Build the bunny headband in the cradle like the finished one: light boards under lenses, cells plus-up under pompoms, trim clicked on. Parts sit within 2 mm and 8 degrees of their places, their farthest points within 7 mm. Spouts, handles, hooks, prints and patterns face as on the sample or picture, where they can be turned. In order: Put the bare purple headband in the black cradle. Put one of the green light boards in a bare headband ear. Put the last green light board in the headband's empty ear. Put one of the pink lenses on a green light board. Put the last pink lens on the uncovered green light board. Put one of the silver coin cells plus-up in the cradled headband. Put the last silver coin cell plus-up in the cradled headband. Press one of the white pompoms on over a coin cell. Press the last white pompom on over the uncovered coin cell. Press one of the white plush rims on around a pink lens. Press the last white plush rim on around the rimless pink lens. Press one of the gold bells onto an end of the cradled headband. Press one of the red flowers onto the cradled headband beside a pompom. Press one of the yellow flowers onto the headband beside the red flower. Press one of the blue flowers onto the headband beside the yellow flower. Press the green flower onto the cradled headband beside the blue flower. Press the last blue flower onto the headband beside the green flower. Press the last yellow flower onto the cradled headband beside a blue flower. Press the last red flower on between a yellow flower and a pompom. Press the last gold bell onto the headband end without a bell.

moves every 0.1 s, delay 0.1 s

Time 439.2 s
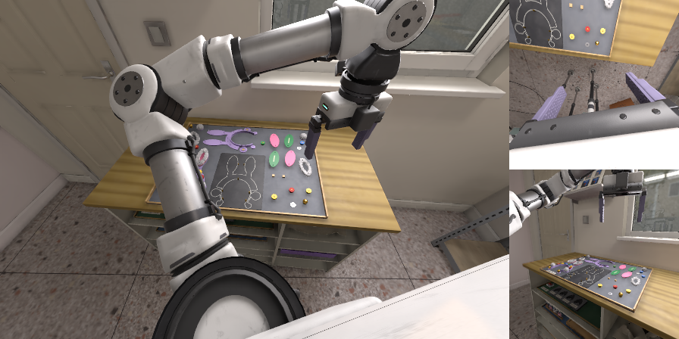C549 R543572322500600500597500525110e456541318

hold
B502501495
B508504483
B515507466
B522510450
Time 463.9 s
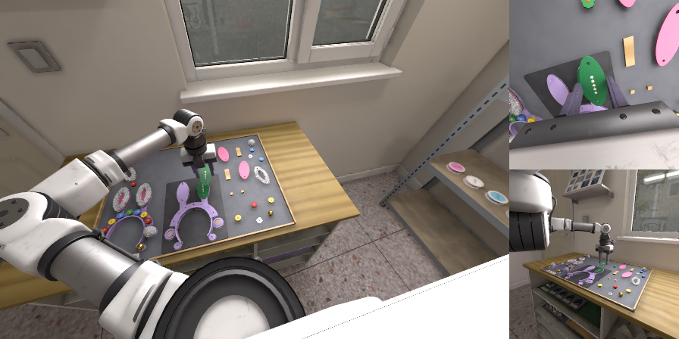C549 R449636357500600501598500520044e409571276

R457511477500497500500
R467512483
R480510489499498500500
hold
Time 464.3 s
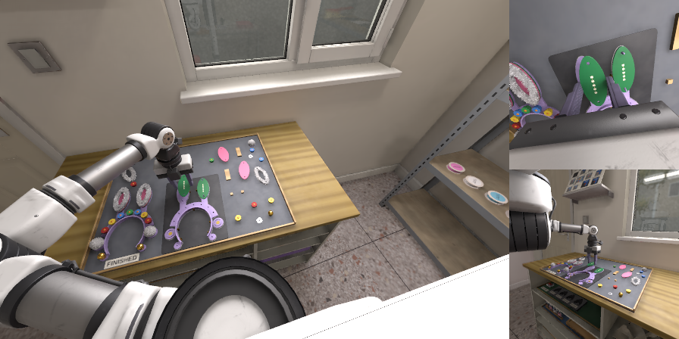C549 R431640347500600501597500523044e404574260

hold
R500500500
hold
R500503500
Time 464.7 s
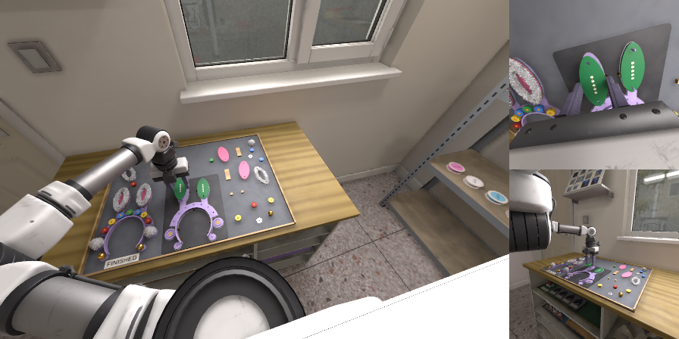C549 R429641347500600500597500525044e404574260

R501507500
R501509500
R500509500
R500509500
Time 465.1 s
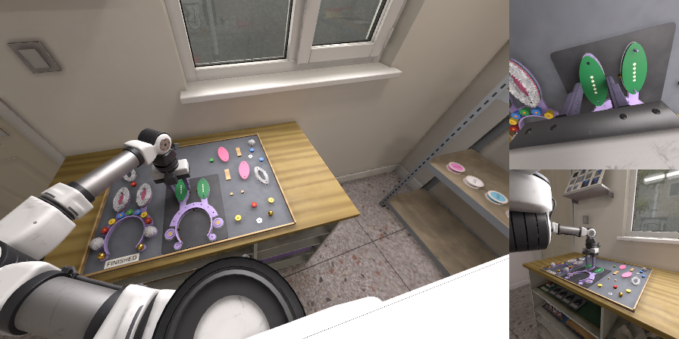C549 R430644347500600500597500525044e404575260

R500509500
R500506500
R500503500
hold
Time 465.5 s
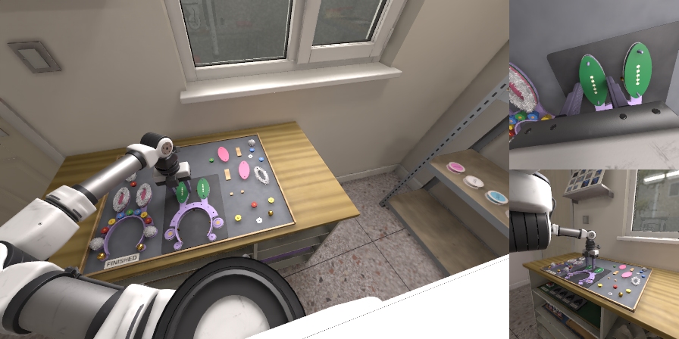C549 R430647347500600500597500525044e404576260

hold
R500500500500500501510
hold
hold
hold
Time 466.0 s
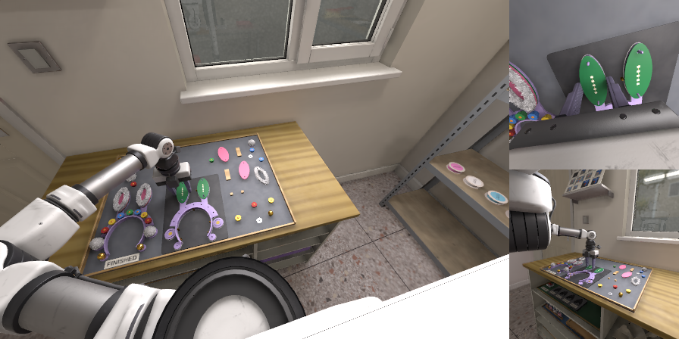C549 R430647347499600500597501525050e404576261

R500499500
R500491500
R502483501
R510475505500501500500
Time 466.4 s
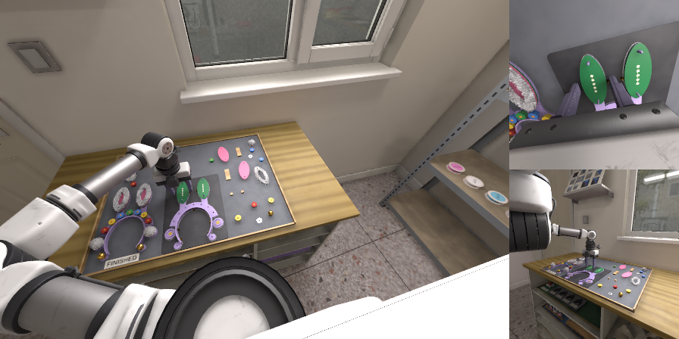C549 R430646347499600500597501525054e404575260

R521474511500502500500
R534482517500503500500
R542493521500504500500
R546499523500504499500
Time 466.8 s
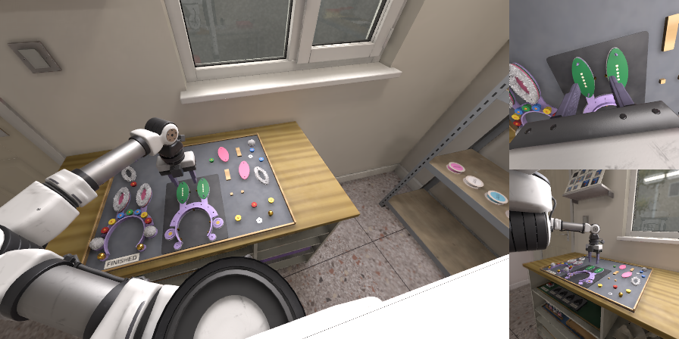C549 R438636351499600500598501522054e406571266

R547500523500504499500
R547500523500504500500
R546500523500504500500
R546501523500504500500
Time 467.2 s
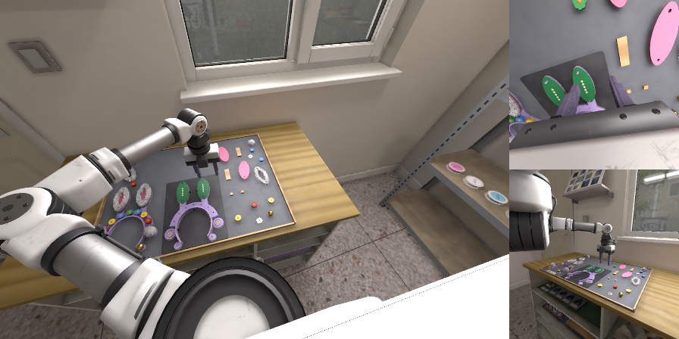C549 R460636361500600500599500516054e413571286

R546501523500504500500
R546504522501504500500
R543507521501504500500
R535510517500503500500
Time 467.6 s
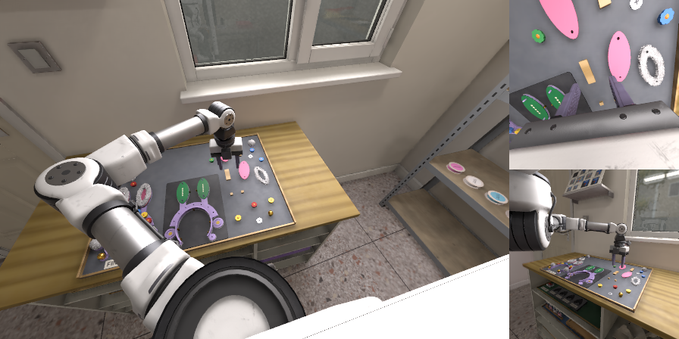C549 R476637369500600500599500511054e420571298

R525510512500502500500
R513506507
hold
R500500500
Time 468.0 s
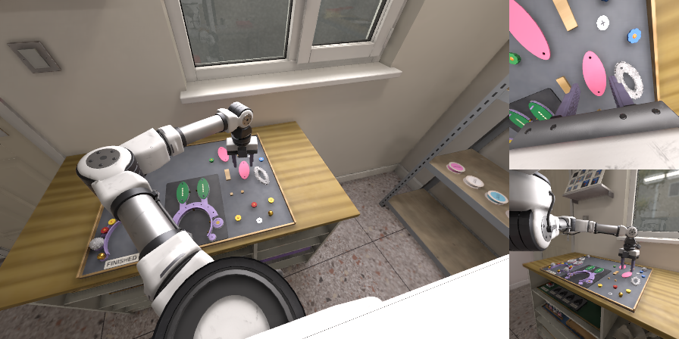C549 R488640375499600500600501507054e428573307

hold
R500501500
R500509501
R500518501
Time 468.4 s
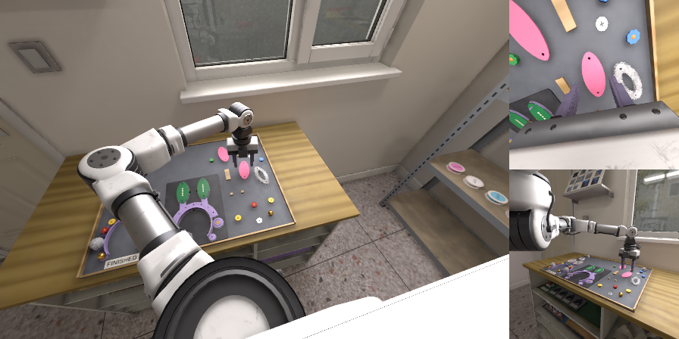C549 R488640375500600501600500507054e428573307

R500520500
R501515500
R501508500
R500503500
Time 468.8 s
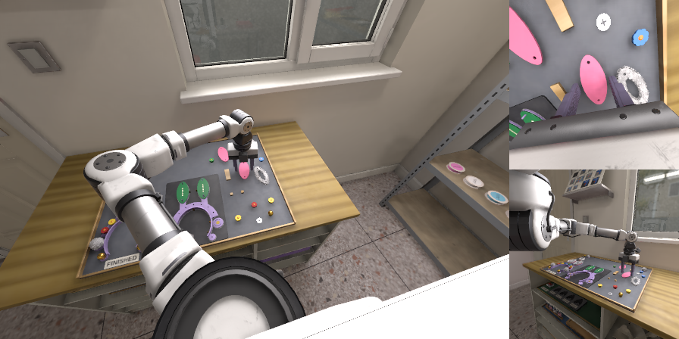C549 R488647375500600501600500507054e428577308

hold
hold
R500500500500500500481
hold
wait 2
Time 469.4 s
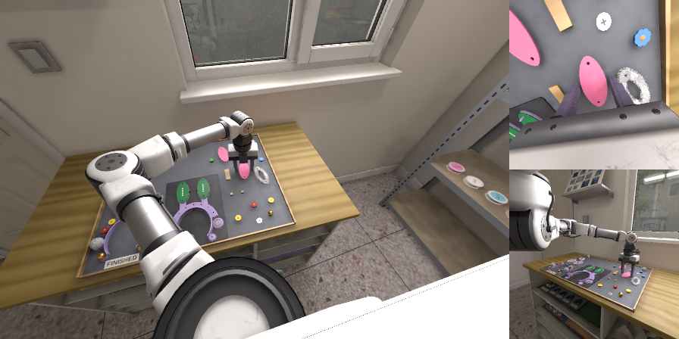C549 R488648375499600501600500507054e428577308

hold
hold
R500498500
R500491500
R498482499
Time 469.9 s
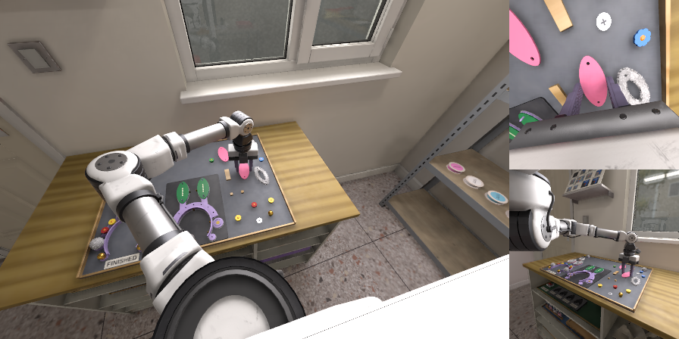C549 R488648375500600501600500508044e428577308

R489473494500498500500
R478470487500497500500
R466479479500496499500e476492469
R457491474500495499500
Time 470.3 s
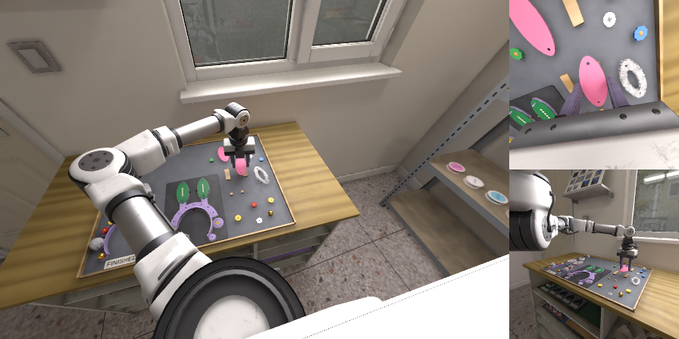C549 R484638372499600501600500510044e424572304

R453499471499494500500
R453500471499494500500
R453504471499495500500
R454508473500495500500
